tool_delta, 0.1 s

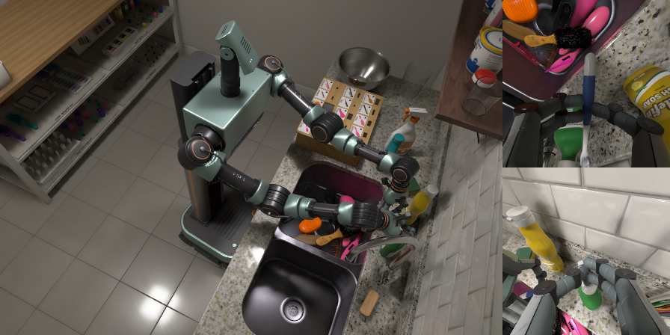R 571 1093 480, 82 58 7, 8 0 -100, 0, tips 0 -4 145, 12 4 147, -12 6 146. L 568 1199 585, 7 97 -25, 96 0 28, 7, tips 0 14 129, 12 -10 130, -12 -9 130. Base. Camera 2193, 3 84 55, 100 -4 0

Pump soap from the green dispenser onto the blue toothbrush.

R490500506t500502499i500498499m500500499 L500500500500500500493t500485488i500510495m500510495 B500500500
